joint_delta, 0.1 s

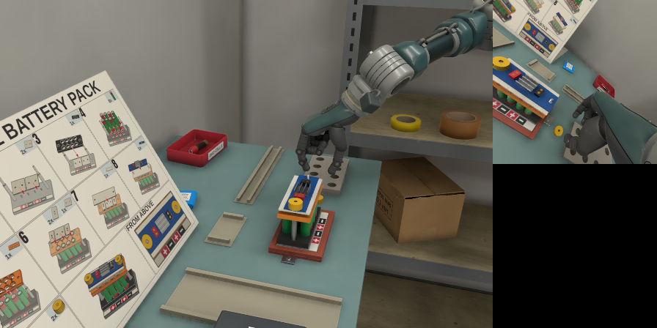R joints 125 74 -129 135 59 -62 66, 447 -217 80, 0 -1 -100, 100 5 0, 20, tips 15 23 124, 15 72 125, 6 43 74, -10 40 66, -21 39 59. Torso joints 628. Base. Camera 289 666 517, 30 -85 -44, -94 -33 0

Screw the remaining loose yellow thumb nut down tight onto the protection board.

R416508528499435516521501t501500500i500500500m500500500r500500500l500500500 B500500500
